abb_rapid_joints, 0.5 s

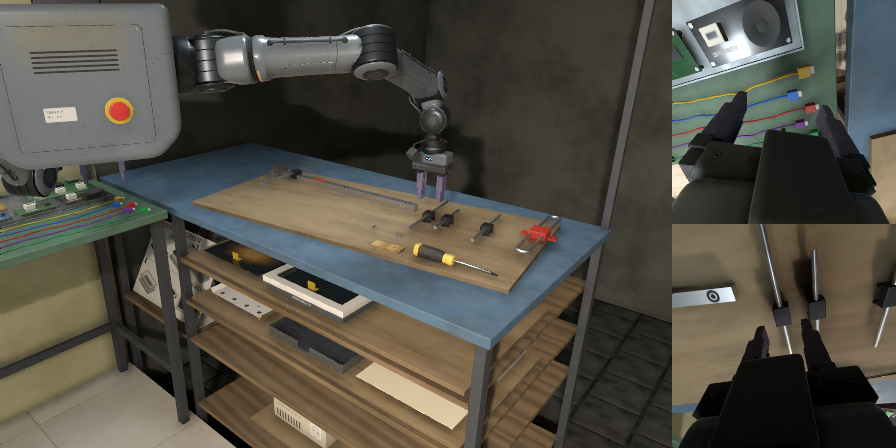R joints 76 114 -105 67 -66 16 103, 55 -808 88, -1 0 -100, -84 -54 1, 45. L joints 35 -13 -22 73 7 -110 19, 568 13 91, 0 0 -100, 0 -100 0, 94. Torso joints 493. Base. Camera -1134 -53 568, 86 -35 -38, -37 -93 0
T_ROB_R: MoveAbsJ [75.8,113.9,-105.4,66.8,-65.9,15.9,102.6], vmax, fine, tool0;
T_ROB_R: g_MoveTo 44.8;
T_ROB_L: MoveAbsJ [34.9,-13.2,-22.1,73.4,6.9,-110.4,19.0], vmax, fine, tool0;
T_ROB_L: g_MoveTo 94.0;
Set_torso [493.2];
Set_base [0.0,0.0,0.0];

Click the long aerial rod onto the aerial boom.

T_ROB_R: MoveAbsJ [78.7,111.2,-114.3,65.4,-59.3,17.2,104.6], vmax, fine, tool0;
T_ROB_R: g_MoveTo 45.4;
Set_base [0.0,-0.1,0.0];
